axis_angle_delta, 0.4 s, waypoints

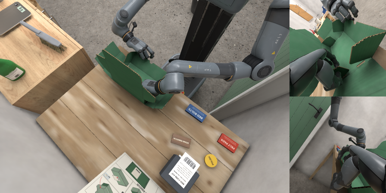R 370 -115 35, 2 50 -86, 5 86 50, 27, tips 18 16 108, 27 77 109, 6 44 72, -13 41 67. L 532 33 36, 25 4 -97, -13 99 0, 0, tips 18 -31 108, 24 -48 107, 6 -46 61, -14 -43 56. Base. Camera 733 213 754, -24 -24 -94, -67 75 -2

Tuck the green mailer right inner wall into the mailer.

right position: 4.5 0.1 1.2; rotation: -0.77 0.57 -0.30 0.6; gripper: 2.7; thumb: -0.1 -0.1 0.0; index: 0.0 0.0 -0.1; middle: 0.0 0.0 0.3; ring: 0.0 0.0 0.0
left position: 0.0 0.0 -1.6; rotation: -0.04 0.84 -0.55 1.1; thumb: 0.3 -2.0 -0.9; index: -0.1 1.2 -1.0; middle: 0.0 0.1 0.3; ring: 0.0 0.0 0.0
base: 0.0 0.0 0.0
